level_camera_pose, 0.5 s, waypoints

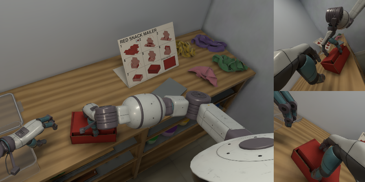R -126 936 602, -4 100 5, -46 -6 88, 93, tips 23 3 153, 30 116 154, 6 116 153. L -297 885 506, 27 86 43, -46 51 -73, 52, tips 21 -22 153, 30 -94 154, 6 -95 154. Base. Camera 1034, 7 75 66, 100 -10 0
R469734400496600505454494588093t500500500i500500500m500500500 L426721377527586543454551427052t500500500i500500500m500500500 B500500500

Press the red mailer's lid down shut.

R469737401500600499454501589077t498510500i499490501m500495501 L436724384528592528433540437052i500501500
